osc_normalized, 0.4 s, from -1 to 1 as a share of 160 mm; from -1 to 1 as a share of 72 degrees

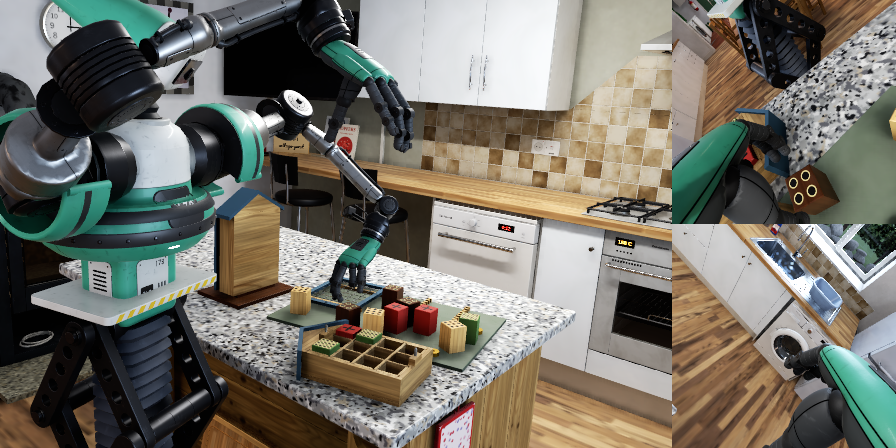R 431 7 525, 0 0 -100, 100 0 0, 96, tips 15 -12 123, 21 106 124, 4 106 125, -13 107 122, -28 104 102. L 197 478 108, 0 1 -100, 27 96 1, 64, tips 15 -7 125, 24 -86 126, 7 -86 126, -10 -40 65, -21 -39 59. Base. Camera 797 -815 608, -43 87 -23, 89 45 5

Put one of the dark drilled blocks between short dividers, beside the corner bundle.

[0.000, 0.000, 0.000, 0.000, 0.000, 0.000, -1.00, 0.000, 0.000, 0.000, 0.000, 0.000, 0.000, 0.000, 0.000, 0.000, 0.000, 0.000, 0.000, 0.000, 0.000, 0.000, 0.001, 0.005, -0.027, 0.000, 0.000, -0.005, -0.23, 0.000, -0.019, 0.000, 0.000, 0.018, 0.001, 0.000, 0.026, 0.000, 0.000, 0.000, 0.000, 0.000, 0.000, 0.000, 0.000, 0.000, 0.000]
